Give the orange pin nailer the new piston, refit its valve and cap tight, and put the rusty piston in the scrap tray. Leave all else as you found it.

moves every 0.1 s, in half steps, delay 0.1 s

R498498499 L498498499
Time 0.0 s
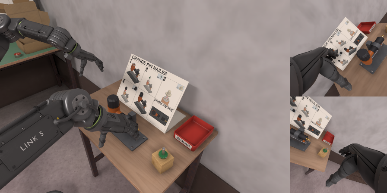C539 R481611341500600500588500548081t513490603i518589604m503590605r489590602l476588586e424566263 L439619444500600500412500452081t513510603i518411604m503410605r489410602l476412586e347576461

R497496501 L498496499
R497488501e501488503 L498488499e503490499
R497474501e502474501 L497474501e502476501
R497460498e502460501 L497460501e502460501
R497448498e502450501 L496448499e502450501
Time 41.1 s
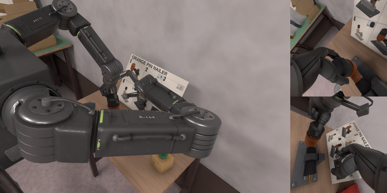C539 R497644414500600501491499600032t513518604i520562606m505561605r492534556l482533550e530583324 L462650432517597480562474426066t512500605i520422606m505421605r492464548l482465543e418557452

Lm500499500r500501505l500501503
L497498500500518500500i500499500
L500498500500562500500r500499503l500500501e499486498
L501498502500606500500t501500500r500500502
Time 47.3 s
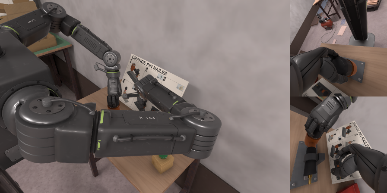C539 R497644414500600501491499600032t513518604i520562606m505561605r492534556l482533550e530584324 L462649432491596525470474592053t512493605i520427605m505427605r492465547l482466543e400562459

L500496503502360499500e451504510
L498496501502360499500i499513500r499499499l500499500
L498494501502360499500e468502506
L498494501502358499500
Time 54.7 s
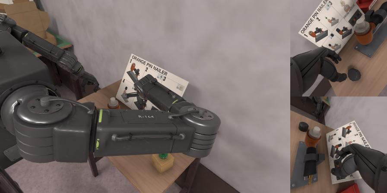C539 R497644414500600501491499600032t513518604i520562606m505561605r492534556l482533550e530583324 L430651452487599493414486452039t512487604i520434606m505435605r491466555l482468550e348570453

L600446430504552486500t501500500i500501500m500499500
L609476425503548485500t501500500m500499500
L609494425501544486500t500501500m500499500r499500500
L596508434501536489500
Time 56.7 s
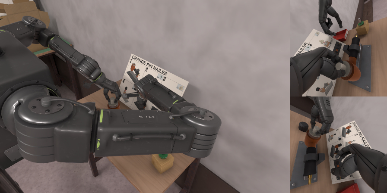C539 R497644414500600501491499600032t513518604i520562606m505561605r492534556l482533550e530583324 L462651432500600500400500500018t513477604i521448606m506445605r492467552l483467547e376576460

Lr500500498l500500498
hold
Lr500500498l500499498
L499496498
L499480498e504484502
L499462498r500499499l500499499e498470504
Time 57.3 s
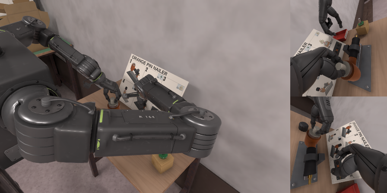C539 R497644414500600501491499600032t513518604i520562606m505561605r492534556l482533550e530583324 L462651432500600500400500500018t513477604i521448606m506445605r492467549l482466544e376576460

L497446500
L496442501
L487450519
L476464539t501492498r500499499l500499499
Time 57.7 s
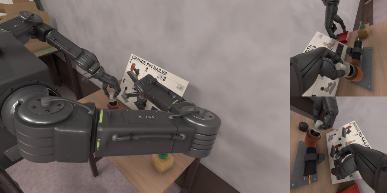C539 R497644414500600501491499600032t513518604i520562606m505561605r492534556l482533550e530583324 L461642433500600500400500500018t512477604i521448606m506445605r492466548l482466543e374570461

L461482565
R494498500 L449494585
R481498508500492500500 L441502600
R463496516500482500500 L440502605t502492498r500499499
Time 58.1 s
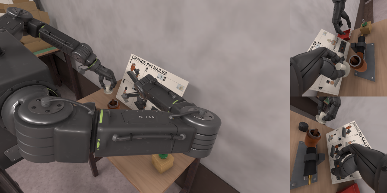C539 R496644415500600501490499600032t513518604i520562606m505561605r492534556l482533550e529583324 L454640446500600500400500500018t512477604i520448606m506446605r492465547l481465543e362567459

R444494527500472500500 L441504600
R431494533500466500500 L446504591
R423492537500462500500 L458502571
R422492538502460499500 L469500550
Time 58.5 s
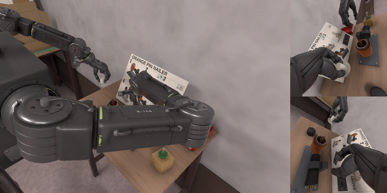C539 R487643419500600500475500597032t513518604i520562606m505561605r492534556l482533550e528583330 L445641461500600499400500500018t513477604i520448606m506446605r492464547l481465542e355566456

R422490538502460499500 L481500527
R422492538500460500500 L490498513
R422492538500460500500
R425492535500462500500
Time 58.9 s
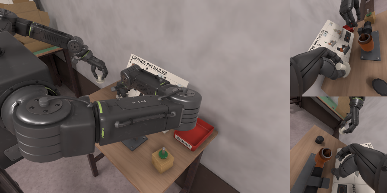C539 R472642427500600500450500586032t513518604i520562606m505561605r492534556l482533550e522583345 L442641467500600500400500500018t513477604i520448606m506446605r492464547l481465542e352567455

R437492528503468500500
R452494520501476502500
R471496512501486502500
R485498505
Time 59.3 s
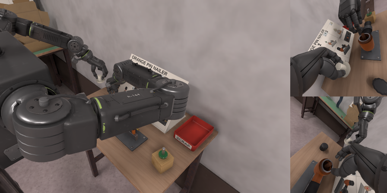C539 R463641432500600500436500577032t513518604i520562606m505561605r492534556l482533550e517583353 L442641467500600500400500500018t513477604i520448606m506446605r492464547l481465542e352567455

R494498500
hold
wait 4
L500498494t500492498
hold
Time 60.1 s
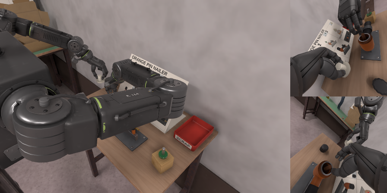C539 R462641432500600500436500577032t513518604i520562606m505561605r492534556l482533550e517583353 L442641467500600500400500500018t513477604i520448606m506446605r492464547l481465542e352567455

hold
hold
R499514496
R500530497
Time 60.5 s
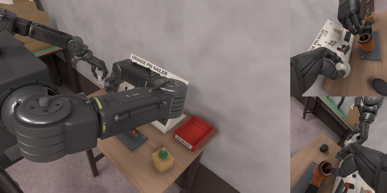C539 R462641432500600500436500577032t513518604i520562606m505561605r492534556l482533550e517583353 L442641467500600500400500500018t513477604i520448606m506446605r492464547l481465542e352567455

R500542497
R500544497e491518505
R502544496
R500540494t500504500i500496500m500498500
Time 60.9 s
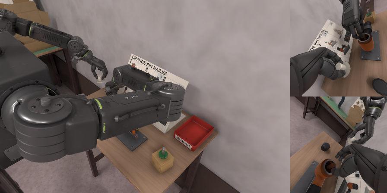C539 R462649432500600500436500577032t513518604i520562606m505561605r492534556l482533550e516587353 L442641467500600500400500500018t513477604i520448606m506446605r492464547l481465542e352567455

R499526496t500506500i500494500m500495500
R500512497i500494500
Rt500505500i500494500m500495500
Rt500504500i500494500m500495500
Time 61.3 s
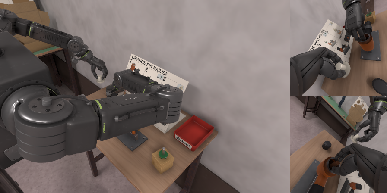C539 R462653432500600500436500577019t513524604i520555606m505556605r492534556l482533550e515589353 L442641467500600500400500500018t513477604i520448606m506446605r492464547l481465542e352567455

Rt500504500i500493500m500495500
Rt500504500i500493500m500495500
Rt500504500i500493499m500495500
Rt499504500i499493499m500495500
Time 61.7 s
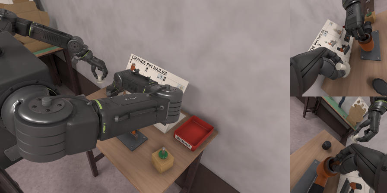C539 R462653432500600500436500577008t513528605i521547606m505550605r492534556l482533550e515589353 L442641467500600500400500500018t513477604i520448606m506446605r492464547l481465542e352567455

Rt499500500i499499499m500495500
Rt500503499i499498499m500499499
Rt501508497i499496498m500498498r500500499l501500499
Rt501508498i499496499m500499499r500500497l501500498
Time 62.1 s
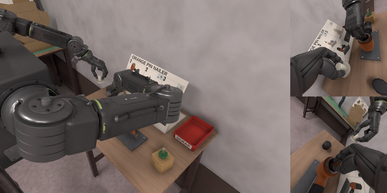C539 R462653432500600500436500577006t512528605i520546605m505548605r492534555l482533550e515589353 L442641467500600500400500500018t513477604i520448606m506446605r492464547l481465542e352567455

Rt501506498
Rm500498499l500500498
Rr500500498l500500498
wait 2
R499476496
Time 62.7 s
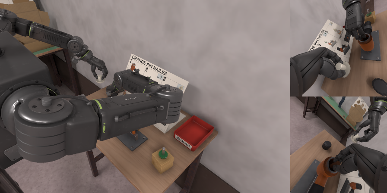C539 R462653432500600500436500577006t512528604i520546606m505548605r492534552l482533547e515589353 L442641467500600500400500500018t513477604i520448606m506446605r492464547l481465542e352567455

R499452496t501506499r500501499l500501499
R499428496
R500418497
R500416497
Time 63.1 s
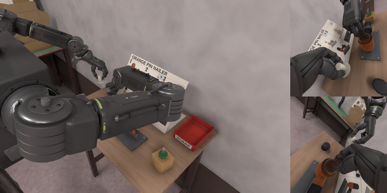C539 R462646432500600500436499577006t512528605i520546606m505548605r492534551l482534546e516586353 L442641467500600500400500500018t513477604i520448606m506446605r492464547l481465542e352567455

R500414497t501507498m500497499r500501499
R500414497i499495499l500500499e507450505
R502416493499498498500t501508497i499495498r500501499
R516430481497490497500r500500499
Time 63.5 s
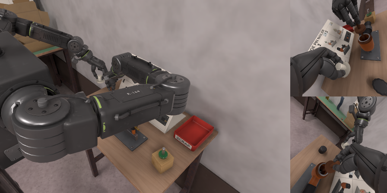C539 R462630432500600501436500577006t512529605i520546606m505548605r492535550l482534545e519576353 L442641467500600500400500500018t513477604i520448606m506446605r492464547l481465542e352567455

R535448464493480495500t501508498l500501499
R563474441489466491500m499496498r499500499
R583496421485454486500 Lt501491498i499504499m499504498
R595508411484446482500
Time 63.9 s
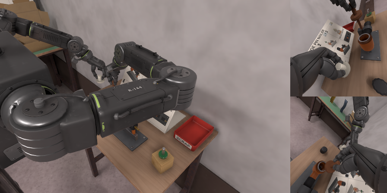C539 R469622426504600497427505568005t512529605i520546606m505548605r491535549l482535544e523572347 L442641467500600500400500500018t513477604i520448606m506446605r492464547l481465542e352566455

R601514406485444479500e527492445
R601514406486444478500e526490441
R601514406488444476500e524474442
R602518407489444475500e521458448
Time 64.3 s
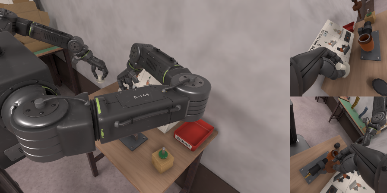C539 R487624411518598493411519540005t512529605i520546605m505548605r491535549l482535544e528571336 L442641467500600500400500500018t513477604i520448606m505446605r492464547l481465542e352566455

R606522412491442474500e515442453
R611530423494442471500e510444462
R614538436494440468500e505450472
R617548455498442464500e503472482
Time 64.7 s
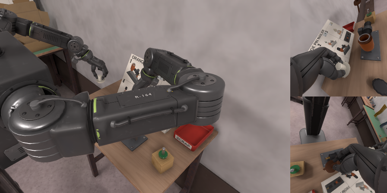C539 R506629397535594499407535508005t512529605i520546605m505548605r491535549l482535544e530562328 L442641467500600500400500500018t513477604i520448606m505446605r492464547l481465542e352566455

R620556474500442463500e500494497
R617566495504446462500
R614574513507448462500
R607578529511452464500 L500498497
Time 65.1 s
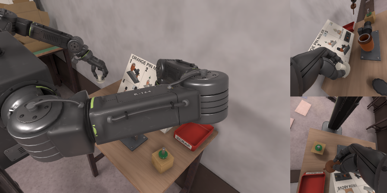C539 R527638394552584514418553479005t512529605i520546605m505548605r491535549l482535544e531563328 L442641467500600500400500500018t513477604i520448606m505446605r492464547l481465542e352567455

R603578541513454466500
R599580547514456467500
R597580551517458467500
R594578548519460470500
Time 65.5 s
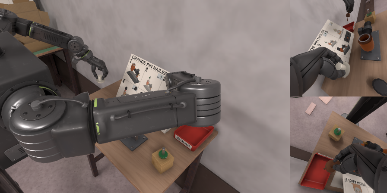C539 R543650402559574532435567466005t512529605i520546605m504548605r491535549l482535544e530569332 L442641467500600500400500500018t513477604i520448606m505446605r492464547l481465542e352567455

R587570544519462473500
R570556532516470479500
R549542524513478484500
R529524512509486489500
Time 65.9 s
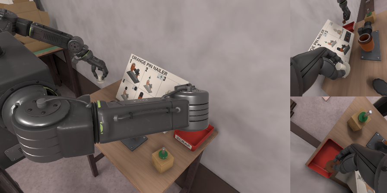C539 R559663411560560553455580461005t512529605i520546605m504548605r491535549l482535544e526581338 L442641467500600500400500500018t513477604i520448606m505446605r492464547l481465542e352567455

R515514505
hold
hold
hold
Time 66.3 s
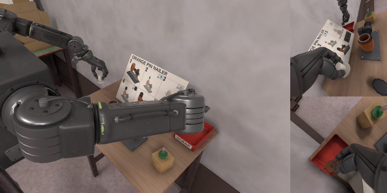C539 R562665413559556558459583461005t512529605i520546605m504548605r491535549l482535544e526583338 L442641467500600500400500500018t513477604i520448606m505446605r492464547l481465542e352567455

hold
R499518498
R500536497
R500554497
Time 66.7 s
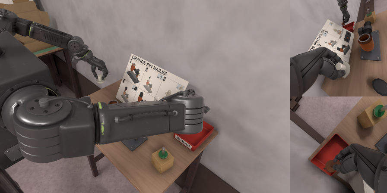C539 R562668413559556558459583461005t512529605i520546605m504548605r491535549l482535544e525585339 L442641467500600500400500500018t513477604i520448606m505446605r492464547l481465542e352567455

R500558497
R499552498
R499542498
R499534496
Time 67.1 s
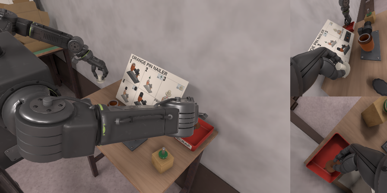C539 R562676413559556558459583461005t512529605i520546605m504548605r491535549l482535544e522591341 L442641467500600500400500500018t513477604i520448606m505446605r492464547l481465542e352567455

R499528496
R499518496 Lt500492498i499505499
hold
hold
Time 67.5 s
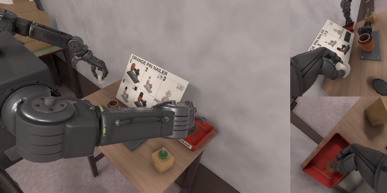C539 R562681413559556558460583461005t512529605i520546605m504548605r491535549l482535544e519595343 L442641467500600500400500500018t513477604i520448606m505446605r492464547l481465542e352567455

hold
Rt501506498i499497499m500498499
Rt500502500i500499500m500499500
Rt500499500i500501500m500501500
Rt500499500i500501500m500501500
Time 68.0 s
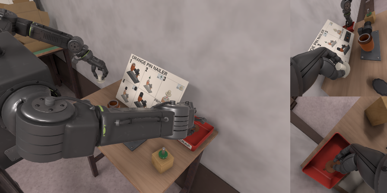C539 R562681413559556558460583461006t512529605i521546606m504549605r491535549l482535544e519595343 L442641467500600500400500500018t512477604i520448606m505446605r492464547l481465542e352567455

Rt500498500i500502500m500502500
Rt500497500i500502500m500502500
Rt500495500i500507500m500506500r500500501l500500501
Rt500493500i501512499m500510500l501498502
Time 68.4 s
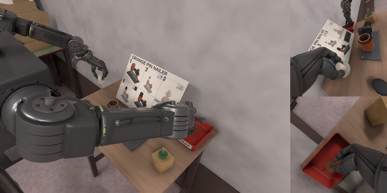C539 R562681413559556558460583461012t512526605i521549606m504552605r491535549l482535544e519595343 L442641467500600500400500500018t512477604i520448606m505446605r492464547l481465542e352567455

Ri500512498m501510499r500500502l500499502
Ri499506499m501505499r501498503l501498503
Rt501499500i498500501m501500500r501498503
Rr500499503l501499502
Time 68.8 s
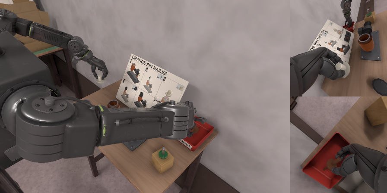C539 R562681413559556558460583461029t512520605i521561604m505562605r491535551l482533547e519595343 L442641467500600500400500500018t512477604i520448606m505446605r492464547l481465542e352567455

R499494498i499497501
R499474498i500498500m500498500r500500502l500500501e509478498
R497446497l500500501e523454490
R498414494m500499500
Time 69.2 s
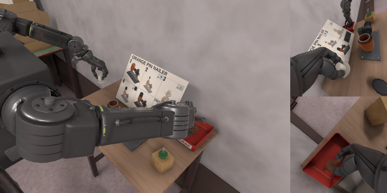C539 R562679414559556558460583462027t513520605i520559606m506560605r492533554l482532549e521592343 L442641467500600500400500500018t512477604i520448606m505446605r492464547l481465542e352567455

R492392488497506503500t500498500i500502500m500502500
R476392475489520512500t500496500i500504500m500503500l500501501
R456404461483538523500
R434432441476558539500
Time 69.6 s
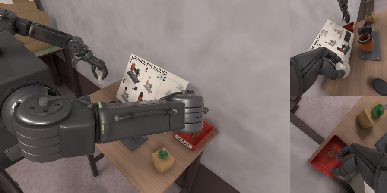C539 R561665412561558555457582462030t513518605i520560606m506561605r492533555l482532550e526581338 L442641467500600500400500500018t512477604i520448606m505446605r492464547l481465542e352567455

R419458427473574552500e510470481
R410478417477584562500e512490474
R407488413481588567500e513500457
R406492409489590570500e517512425
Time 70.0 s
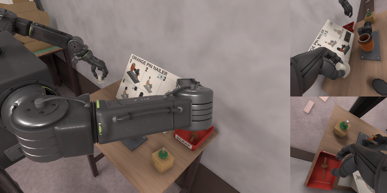C539 R546656398555582517421557479034t513516605i520562606m506563605r492533555l482533550e529575331 L442641467500600500400500500018t512477604i520448606m505446605r492464547l481465542e352567455

R409496407497588571500e518518401
R415498407506586569500e513522380
R423496413512578561500
R437498430515564548500 Li499506498m501503499
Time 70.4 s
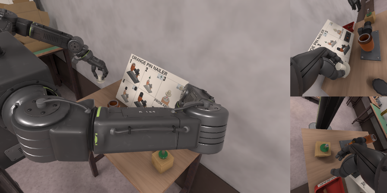C539 R530656382521598496405522524034t513516605i520562606m506563605r492533555l482533550e532577312 L442641467500600500400500500018t512477604i520448606m505446605r492464547l481465542e352566455

R453498448513546534500
R471498469508528522500
R483500483505514512500
R493500492502506506500
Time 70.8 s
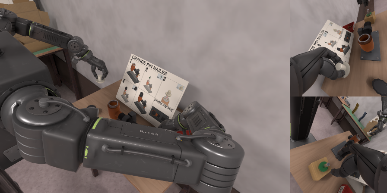C539 R523656374502600500413502549034t513516605i520562606m506563605r492533555l482533550e531579299 L442641466500600500400500500018t512477604i520449606m506446605r492464547l481465542e352566455

hold
hold
hold
R495518497
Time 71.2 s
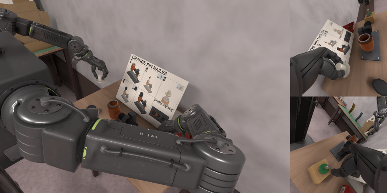C539 R522656373500600501414500551034t513516605i520562606m506563605r492533555l482533550e531579299 L442641467500600500400500500018t512477604i520449606m506446605r492464547l481465542e352566455

R495538497 Lt502491498i499505498
R495550497
R497552497
R497548497500500500500
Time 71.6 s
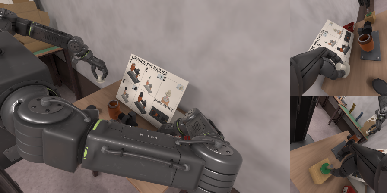C539 R522662373500600501414500551034t513516605i520562606m506563605r492533555l482533550e531583300 L442641466500600500400500500018t512477604i520448605m506446605r492464547l481465542e352566455

R497542497t500505500i500496500m500497500
R499528498t500507500i500493500m500495500
Rt500507500m500495500
R499502498t500506500i500493500m500495500
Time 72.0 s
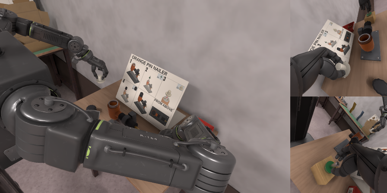C539 R521668373500600500414500551027t513520605i520559606m506560605r492533555l482533550e530586302 L442641466500600500400500500018t512477604i520448605m506446605r492464547l481465542e352566455

Rt500505500i500493500m500495500
Rt500505500i500493500m500495500
Rt500506500i500493500m500495500
Rt500506500i500493500m500495500
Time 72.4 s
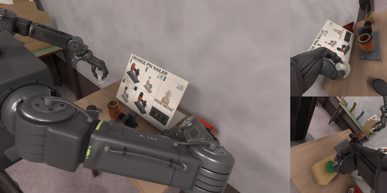C539 R521669373500600501414500551012t513527605i520549606m506553605r492533555l482533550e530586302 L442641466500600500400500500018t512477604i520448605m506446605r492464547l481465542e352566455

Rt500506499i500493499m500494500
Rt500503499i499496499m500499500
Rt500508497i499496498m499497498l500500499
Rt501511496i499496498m499496497r500500498l500500498
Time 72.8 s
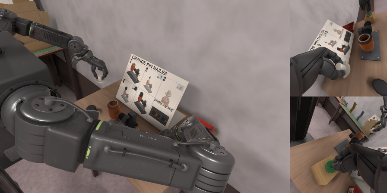C539 R521669373500600501414500551006t513529605i520545606m506550606r492533555l482533550e530586302 L442641466500600500400500500018t512477604i520448605m506446605r492464547l481465542e352566455

Rm500495498
Ri499496499r500500497l501500498
Rt501508498m500494498l501500498
Rr500500498
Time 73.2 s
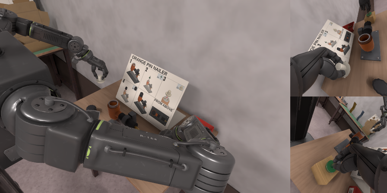C539 R521669373500600501414500551004t513531604i520544606m506551606r492533552l482533548e530586302 L442641466500600500400500500018t512477604i520448605m506446605r492464547l481465542e352566455

Rr500500498l500500498
Lt503491498
hold
R499490498t501509497i499497499r500501499l500501499e504490505
